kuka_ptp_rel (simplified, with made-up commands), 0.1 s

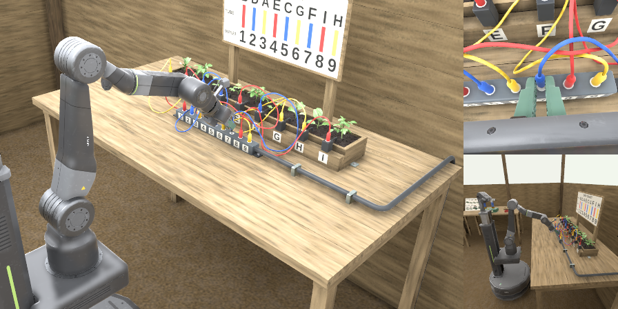R joints 1 19 88 3 29 -4, 636 -73 72, 70 1 -72, 1 -100 0, 11. Torso joints 187. Base. Camera -504 -1163 866, 63 59 -50, 70 -71 4

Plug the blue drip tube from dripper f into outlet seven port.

PTP_REL {A1 -0.04, A2 0.20, A3 0.37, A4 -0.01, A5 -0.57, A6 0.02}
GRIP(0.0)
